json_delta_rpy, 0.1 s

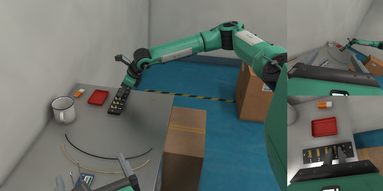R 589 -606 30, 48 -8 -88, -18 -98 -1, 18. L 567 79 329, 36 -91 -19, -91 -39 12, 110. Camera 457 423 759, 2 -81 -59, -100 -3 0

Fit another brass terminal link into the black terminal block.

{"right": {"position": {"x": -8.6, "y": 0.8, "z": 9.4}, "rotation": {"roll": 0.1, "pitch": 0.1, "yaw": -0.5}, "grip": 0.22}, "left": {"position": {"x": 0.3, "y": -0.3, "z": -0.1}}}
